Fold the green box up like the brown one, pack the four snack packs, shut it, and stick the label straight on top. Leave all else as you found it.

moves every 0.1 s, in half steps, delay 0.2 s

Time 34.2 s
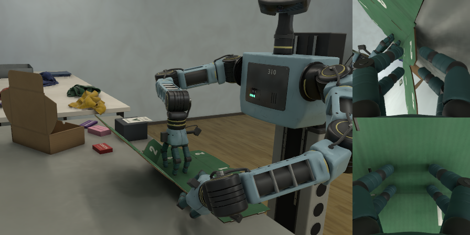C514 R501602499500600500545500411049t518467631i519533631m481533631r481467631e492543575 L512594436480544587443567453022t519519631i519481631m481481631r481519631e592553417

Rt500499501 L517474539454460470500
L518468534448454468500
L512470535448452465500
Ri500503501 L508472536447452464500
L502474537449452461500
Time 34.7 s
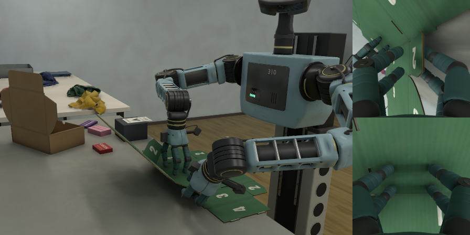C514 R501602499500600500545500411049t518467631i519533631m481533631r481467631e492543575 L513593445473569567468560426023t519520631i519481631m481481631r481519631e603548412

Rm500501500r500502500 L499476537451452459500
Rt501499501 L495480539453452456500t500498500
L492484539455450455500
L487488539456450453500
R500520503500502500500 L482490538456448453500t499498499
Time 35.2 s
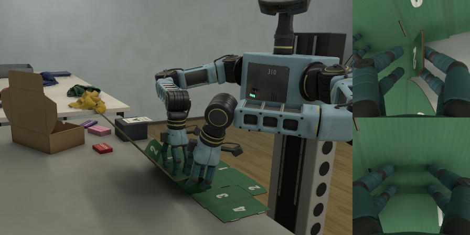C514 R501602499500600500545500411049t519467631i519533631m481533631r481467631e492543575 L514589451480593531509533406023t519520632i519481631m481481631r481519631e599539411

Ri500503501 L481494539458446454500
Rt500498500r500501500 L476498540462446456500
L462508546473454458500t500498499
L452516551485464460500
L460516542495478472500
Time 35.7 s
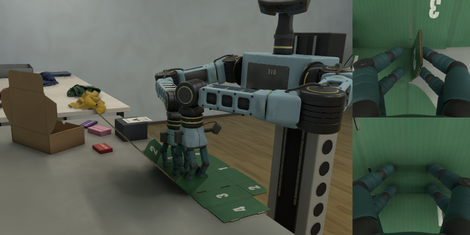C514 R501602499500600500545500411049t519467631i519533631m481533631r481467631e492543575 L511588458506600500547497412022t518519631i519481631m481481631r481519631e577534419

L479510524501492487500
L505502494509512511500t501501501
Rt500497501i500503501 L525494469519530530500r500498499
L538490454527542542500r500497499
L541486448530546548500t500501500
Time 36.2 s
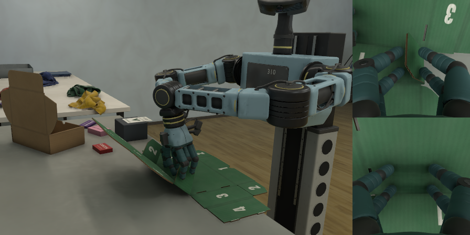C514 R501602500500600500545500411049t519468631i519533631m481533631r481467631e492543575 L507590463518598499554489417021t518518631i519481631m481481631r481521631e564534430

L539472447528546546500
L536456447528542544500r500499500
Ri500504501m500501501r500501501 L532436446526536537500
L528426456521534527500t500503500i500497500m500497500r500504500
L528440501499546510500
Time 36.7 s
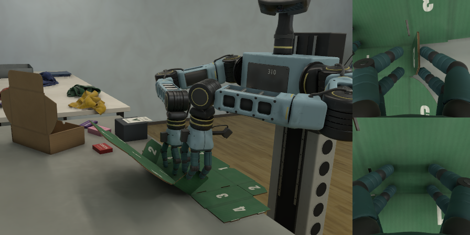C514 R501602499500600500545500411049t519467631i519533631m481533631r481467631e492543575 L514584453489598518525520405022t519519631i519481631m481481631r481518631e587535414

L533462553474562493500r500503500
L538486595455576484500e419470525
Ri500505501 L544500611449580485500
Rr500501500 L549518610453578493500
Ri500505501 L553532603462572501500
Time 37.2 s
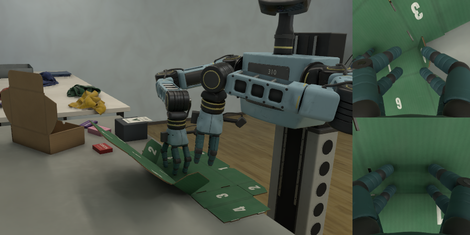C514 R501602499500600500545500411049t519467631i519532631m481533631r481467631e492543575 L521575458493599514486513402028t519522631i519478631m481478631r481522631e592532412

Rm500502500 L557546599471568509500
L558554594478566513500
L560558593484566515500
Ri500505501 L558556586484562515500
L544540562491546510500
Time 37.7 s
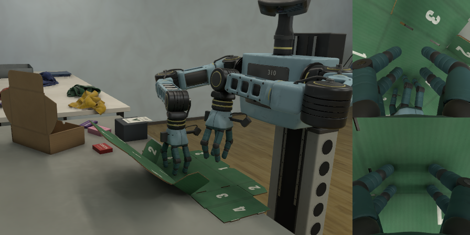C514 R501602499500600500545500411049t519467631i519533631m481533631r481467631e492543575 L532583478490599492441488420028t519522631i519478631m481478631r481522631e579531418

Rt501497500 L525522535
hold
Rt501496501 L502504504500502500500
hold
Rm500501501
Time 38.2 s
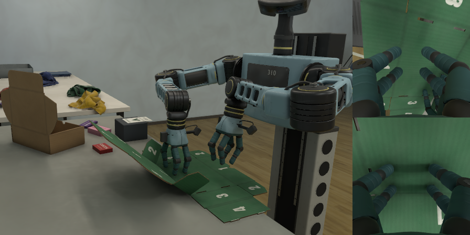C514 R501602500500600500545500411050t519467631i519533631m481533631r481467631e492543575 L538589488482598490424480438028t519522631i519478631m481478631r481522631e574534421

hold
Rr500500501
Rt500497500
Rr500499500 L499502499
hold
Rm500501500
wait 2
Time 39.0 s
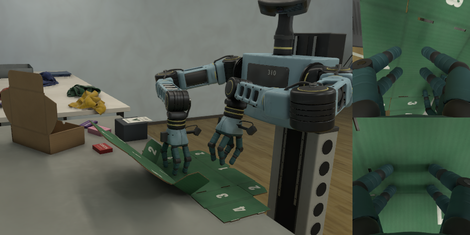C514 R501602499500600500545500411050t519467631i519533631m481533631r481467631e492543575 L538589488482598490425480438028t519522631i519478631m481478631r481522631e574534422

Rt499497501i500506501
R496520499 B498500499
R491520495500500500500 B495501497
R487520491500498500500 B492501496
R485520487t500497501r500499501 B490501495
R482520484500496500500 B489501494
R479520481 B487502493
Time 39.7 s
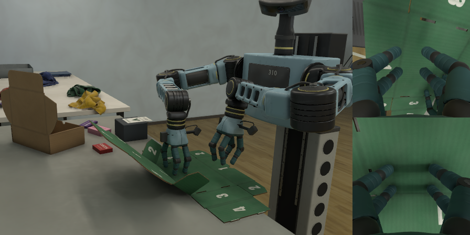C514 R501602500500600500544500410050t518467631i519533631m481534631r481467631e494543576 L539589488482598490424480438028t519522631i519478631m481478631r481522631e575534422

R476520479500496500500t500497501 B486502492
R473520476500496500500 B485502492
R473520476500496500500m500499501 B484502492
R472520475500496500500 B484502492
R473520476500496500500t501496501i500504501 B484501492
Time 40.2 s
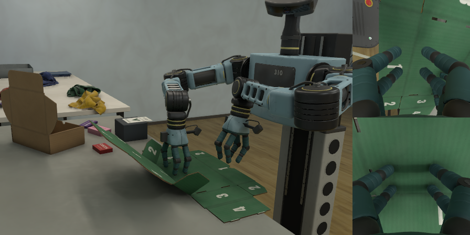C514 R501602500500600500544500410050t518467631i519534631m481534631r481467631e502543576 L545589492482598490423480440028t519522631i519478631m481478631r481522631e578534425

R475520477500496500500m500498500 B486501492
R475520480500496500500 B487502492
R478520483500496500500i500503500 B488502493
R479520484i500502500m500497500r500498500 B490501495
R484520488500498500500 B492500496
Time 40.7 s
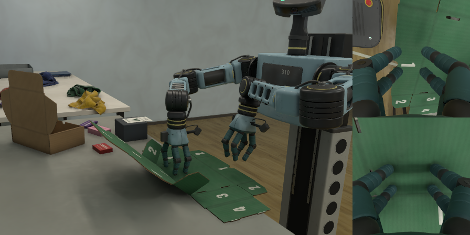C514 R501602500500600500544500410052t518467631i519535631m481535631r481468631e511542576 L551589497481598491421479442028t519522631i519478631m481478631r481522631e582534429

R488520492i500502500m500497500 B495500497
R491520498t501498500i500502500 B497501498
Ri500501500
Rm500497500
hold
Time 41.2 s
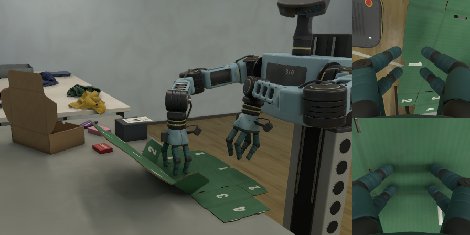C514 R501602500500600500544500410052t519466631i519534631m481534631r481467631e516542574 L554589499481598491420479443028t519522631i519478631m481478631r481522631e584534431

Rt500499500i500500501m500497500r500501500
Rt500504499i500493499m500493499r500507499
Rt500506499i500490499m500491499r500509499
Rr500510499
hold
Ri500494500m500497500r500506500
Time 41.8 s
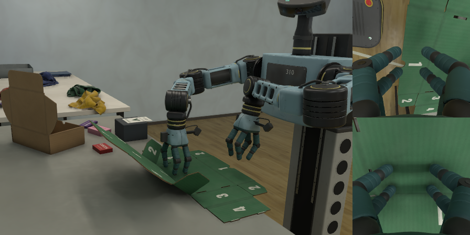C514 R501602500500600500544500410051t519467630i519534630m481531630r481467630e516542574 L554589499481598491420480443028t519522631i519478631m481478631r481522631e584534431

Rt500501500i500496500m500499500r500504500
Rt500500501i500497501m500501501r500503501
Ri500498501m500502501r500502501
Rt500499501r500501501
R500502500i500499501m500503501 L500504500497502503500
R500510500 L510528498487512515500
R500518500 L518554497474524530500
R499520501t500499500m500503500r500500501 L520578499467524543500
L508586497467518546500
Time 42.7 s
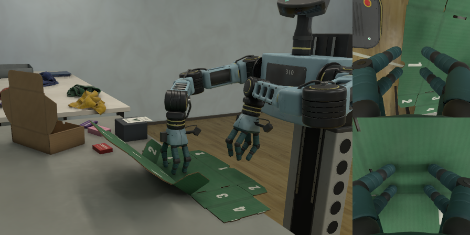C514 R501602500500600500544500410046t519469631i519532631m481528631r481468631e516542574 L554591499479597490420477445028t519522631i519478631m481478631r481522631e584534431

Ri500501500m500503500 L484566488480510535500
L462536480
Rt500498500 L463502481
L474478485499502501500
L483458493e504466490
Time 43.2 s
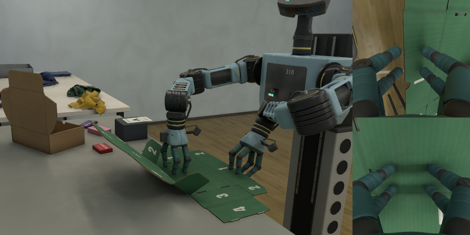C514 R501602500500600500544500410046t519469631i519532630m481530630r481468631e517542574 L553604497454586477424448461028t519522631i519478631m481478631r481522631e580540436

R500520503 L483444493500500497500
Rm500502501 L477438490501500496500
R500520503 L468436485502500494500i500504499m500504499
L455442479506500490500i500506499m500506499
L446450474509498484500
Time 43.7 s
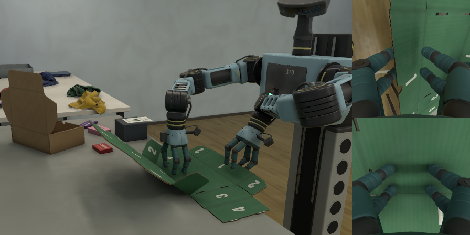C514 R501602500499600500543500410047t519469630i519532630m481530630r481468631e517542574 L549596495454586477423448462032t519522631i519474632m481474632r481522631e581534433

L434460469513498477500i500507499m500507499
L428472466514500472500i500508498m500508498
L427488465517500469500m500508498
L428500466518500471500i500508498m500508498
L434510469517500472500m500508498
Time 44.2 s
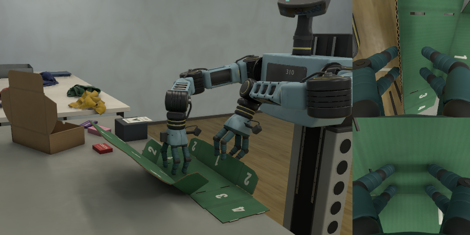C514 R501602500499600500543500410047t519469630i519532630m481530631r481468631e517542574 L539588490465592482418460459031t519522631i519476632m481475632r481522631e586529429

L442516472514500475500m500508498
L455518479512500481500i500507498m500508498
L468518485509500487500
L480512490
L488508495i500504499
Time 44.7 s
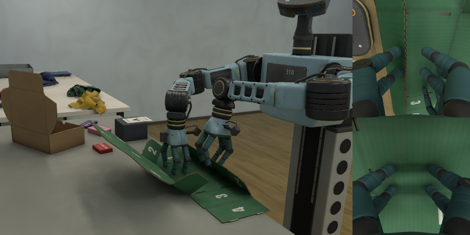C514 R501602500499600500543500410047t519469630i519532630m481530631r481468631e517542574 L528590484484598491412482456028t519522631i519479631m481478631r481522631e585530430

hold
Li500503500m500504499
hold
Li500502500m500503499
Lm500503500
L499500501i500502500
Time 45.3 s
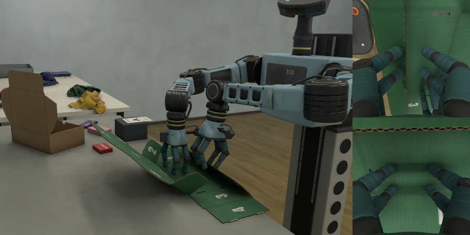C514 R501602500499600500543500410047t519469630i519532630m481530631r481468631e517542574 L526591483487599494412485456026t519522631i519480631m481480631r481522631e584531430

L507494507496500504500i500501500m500502500
L519486512494500510500
L537480519488500519500e513482488
L550478525487500526500i500501500m500501500e513480488
L560482532485500529500i500499500e509480492
L563490534485500529500m500499500
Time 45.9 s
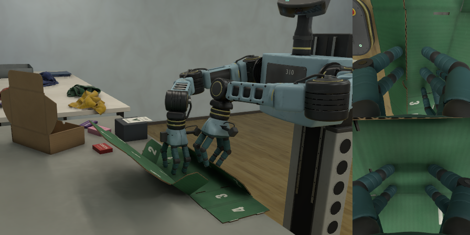C514 R501602500499600500543500410047t519469630i519532630m481530631r481468631e516542574 L528589484482598491412480456026t519522631i519480631m481480631r481522631e585530430

L562502533486500528500i500498500
L554510529487500526500m500498500
L547516525489500522500
L538512518i500499500
L528482501501502493500m500499500
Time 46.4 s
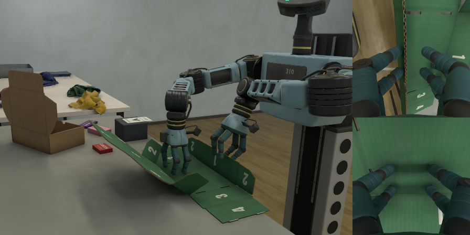C514 R501602500499600500543500410047t519469630i519532630m481530631r481468631e517542574 L540587490462591481419458460027t519522631i519479631m481480631r481522631e586528429

L524448479512506471500t500499500
L531432444522514463500t500496499i500507499m500506499r500494499
L541438414530524466500t500497500i500503500m500503500r500497500
L558466392541530480500t500495499i500508498m500508498r500492498
L573492381551530497500t500501500i500499500m500499500r500501500
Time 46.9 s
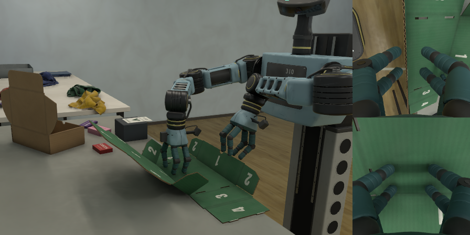C514 R501602500499600500543500410047t519469630i519532630m481531631r481468631e517542574 L546583489467593484416463461026t519521631i519479631m481479631r481521631e590526426

L582512377556528506500t500500501m500499501r500501501
L579518383555526511500i500497501
L556512416539518510500
L530506451
hold
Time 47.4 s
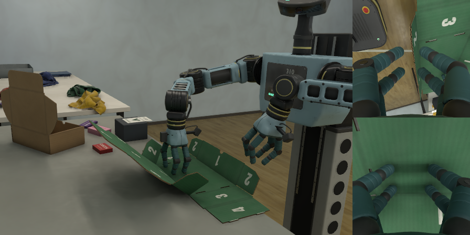C514 R501602499499600500543500410047t519468630i519532630m481530631r481468631e517542574 L561580467473594522407480471022t519519631i519481630m481482631r481519631e640529415

Lt500500499
L499500499500500500500
hold
hold
hold
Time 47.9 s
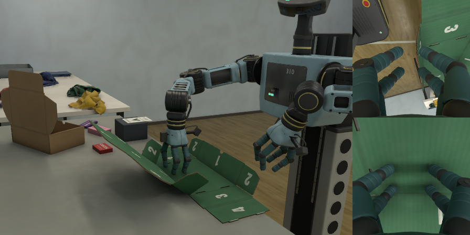C514 R501602500499600500543500410047t519468630i519532630m481530631r481468631e517542574 L565581461471590532406479473022t519519631i519481631m481481631r481519631e652529419

L488516505
L475534510
L465548512
L461552511500502500500
L461552511
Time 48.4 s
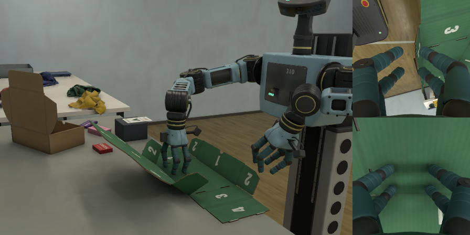C514 R501602500499600500543500410047t519468630i519532630m481530631r481468631e517542574 L563584462471590532406479472022t519519631i519481631m481481631r481519631e651529418

L459548510499506499500
L458530505494526498500
L453508501490550496500
L455492500487568494500e406500492
L455486503484576494500e402494496
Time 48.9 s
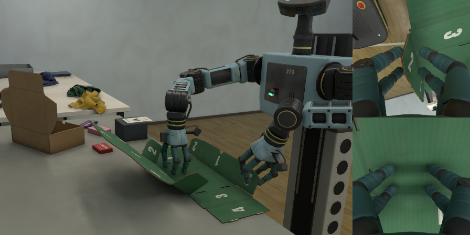C514 R501602500499600500543500410047t519468630i519532630m481530631r481468631e517542574 L555593463475591533404480480022t519519631i519481631m481481631r481519631e639532415

L458486505484580494500i500501500
L461488511484580494500
L463490515485580492500i500502500
L463490521485580492500i500503500
L465492525485582492500
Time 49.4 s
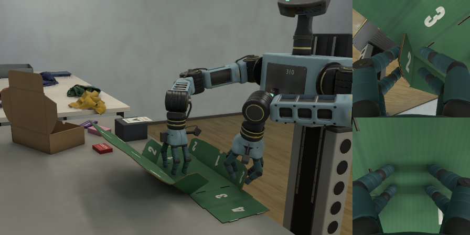C514 R501602499499600500543500410047t519468630i519532630m481530631r481468631e517542574 L547591464496595531407485533024t519519631i519479631m481481631r481519631e620532415

L468494527484582494500
L472496531484582494500i500503499e409488537
L475498534483580493500
L478498537483580493500i500503499
L483502541485578492500
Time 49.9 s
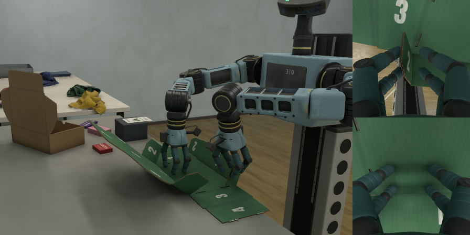C514 R501602499499600500543500410047t519468630i519532630m481530631r481468631e516542574 L541589468516597517440495580022t519519631i519481631m481481631r481519631e600531420

L488504553487572494500
L493510563488562495500
L496508553493542496500
L499506528496520499500
L504500493504482501500i500501500
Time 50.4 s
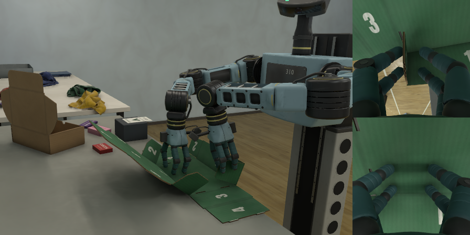C514 R501602500499600500543500410047t519468630i519532630m481530631r481468631e516542574 L539590477524597497486506599021t519519631i519482631m481481631r481519631e585529430

L508498467509450505500i500499500m500501499
L512494450515428508500i500498500
L515492444515418508500
L516480442516418506500
L518466444516420506500
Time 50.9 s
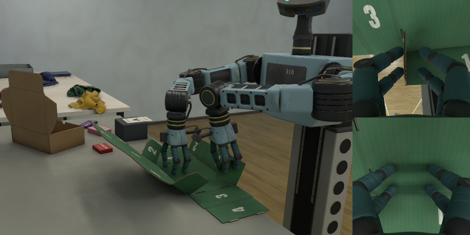C514 R501602500499600500543500410047t519468630i519532630m481530631r481468631e517542574 L540590474521598506465502594021t519519631i519481631m481481631r481519631e588530428

Re501506499 L520438451513432506500e587478462
L525420453513448509500t500504500i500496500m500496500r500504500
L546438436519488527500
L567474415527526551500
L583514397533548569500
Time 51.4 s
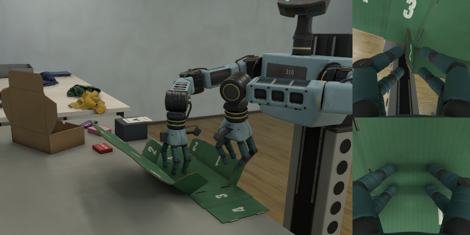C514 R501602500499600500543500410047t519468630i519532630m481530631r481468631e516542574 L544580464508597524426490567025t519521631i519479631m481480631r481520631e606528418

L588538391539552574500
L580564394547536568500
L568586402554520556500
L550604419551508539500
L533612441540502527500
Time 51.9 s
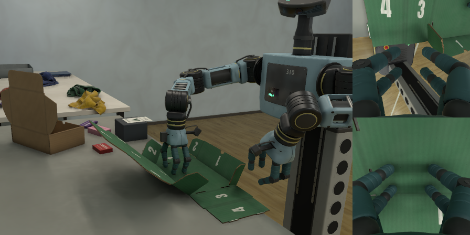C514 R501602500499600500543500410047t519468630i519532630m481530631r481468631e516542574 L559584445477583551460444573030t519523631i519477631m481477631r481523631e644530416

L509596484524498516500
L489570525512498508500
L474530554
L469496566i500492503
L469450566i500488505
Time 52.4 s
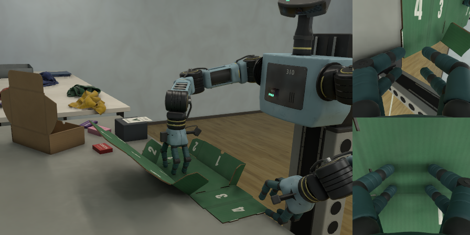C514 R501602500499600500543500410047t519468630i519531630m481530631r481468631e516542574 L563601438466564569472423558020t519523631i519486627m481477631r481523631e648532417

L468406557i500489505
L468380560i500494504
L464370567501504501500i500506501
L459382586i500516500
L450398602i500524499
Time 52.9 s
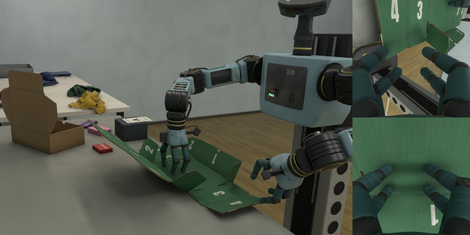C514 R500602500499600500544501410045t519467631i519528630m481527630r481462631e516542574 L559588448466565567470424558050t519523631i519457633m481477631r481523631e650531418

L442422617i500522498
Re501506499 L441440621i500508498e430498483
L440466626i500501499
L439490630
L440518628
